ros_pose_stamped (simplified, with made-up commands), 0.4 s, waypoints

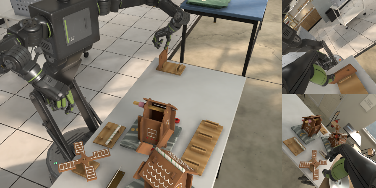R 462 -411 282, 0 -1 -100, 87 50 -1, 31, tips 14 24 125, 24 69 126, 6 70 126, -10 40 66, -21 39 60. L 313 402 134, -1 -1 -100, 97 26 -1, 24, tips 15 -27 125, 24 -66 126, 6 -67 125, -10 -40 66, -21 -39 60. Base. Camera 1188 -875 954, -50 62 -60, 78 63 0
right_pose: {position: {x: 0.4621, y: -0.4106, z: 0.2822}, orientation: {x: 0.502, y: 0.865, z: -0.006, w: 0.002}}
right_gripper: {position: 0.0306}
right_thumb: {thumb_x: 0.0145, thumb_y: 0.0237, thumb_z: 0.1248}
right_index: {index_x: 0.0240, index_y: 0.0689, index_z: 0.1258}
right_middle: {middle_x: 0.0060, middle_y: 0.0697, middle_z: 0.1255}
right_ring: {ring_x: -0.0097, ring_y: 0.0401, ring_z: 0.0661}
right_little: {little_x: -0.0211, little_y: 0.0387, little_z: 0.0599}
left_pose: {position: {x: 0.3132, y: 0.4018, z: 0.1338}, orientation: {x: -0.608, y: -0.794, z: 0.005, w: 0.001}}
left_gripper: {position: 0.0240}
left_thumb: {thumb_x: 0.0150, thumb_y: -0.0273, thumb_z: 0.1247}
left_index: {index_x: 0.0238, index_y: -0.0661, index_z: 0.1256}
left_middle: {middle_x: 0.0063, middle_y: -0.0666, middle_z: 0.1254}
left_ring: {ring_x: -0.0097, ring_y: -0.0402, ring_z: 0.0656}
left_little: {little_x: -0.0215, little_y: -0.0387, little_z: 0.0596}
base: {forward: 0.0000, left: 0.0000, turn_left: 0.000}

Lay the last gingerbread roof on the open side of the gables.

right_pose: {position: {x: 0.4620, y: -0.4105, z: 0.2821}, orientation: {x: 0.502, y: 0.865, z: -0.006, w: 0.002}}
right_gripper: {position: 0.0310}
right_thumb: {thumb_x: 0.0147, thumb_y: 0.0233, thumb_z: 0.1248}
right_index: {index_x: 0.0240, index_y: 0.0688, index_z: 0.1258}
right_middle: {middle_x: 0.0060, middle_y: 0.0704, middle_z: 0.1256}
right_ring: {ring_x: -0.0098, ring_y: 0.0400, ring_z: 0.0660}
right_little: {little_x: -0.0209, little_y: 0.0387, little_z: 0.0600}
left_pose: {position: {x: 0.3205, y: 0.4054, z: 0.1099}, orientation: {x: -0.607, y: -0.793, z: 0.037, w: 0.021}}
left_gripper: {position: 0.0242}
left_thumb: {thumb_x: 0.0150, thumb_y: -0.0271, thumb_z: 0.1247}
left_index: {index_x: 0.0238, index_y: -0.0659, index_z: 0.1256}
left_middle: {middle_x: 0.0063, middle_y: -0.0667, middle_z: 0.1254}
left_ring: {ring_x: -0.0097, ring_y: -0.0402, ring_z: 0.0654}
left_little: {little_x: -0.0208, little_y: -0.0388, little_z: 0.0593}
base: {forward: -0.0001, left: 0.0001, turn_left: 0.000}
